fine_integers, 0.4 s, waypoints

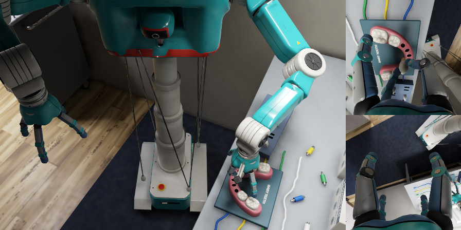R 556 -219 405, 0 0 -100, 0 100 0, 126, tips 0 -73 123, 72 0 123, 0 72 123, -72 0 123. L 488 277 121, 0 0 -100, 40 -92 0, 15, tips 0 14 122, 80 0 120, 0 -14 122, -80 0 120. Base. Camera 982 115 988, -64 -6 -76, -5 100 -3
55590,-21866,40486,-4,-31404,-1,12610,0,-7257,12321,7238,0,12328,0,7240,12327,-7239,0,12327,48820,27683,12062,-30752,-6402,47,1483,0,1406,12239,7963,0,11979,0,-1417,12233,-7959,0,11990,0,0,0

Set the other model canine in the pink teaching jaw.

55545,-21875,40540,-1,-31401,2,12610,0,-7253,12323,7235,0,12329,0,7235,12329,-7235,0,12329,51085,26887,9647,-30556,-7060,-114,28,0,675,11872,7556,0,12149,0,-92,11624,-7560,0,12209,58,5,-6
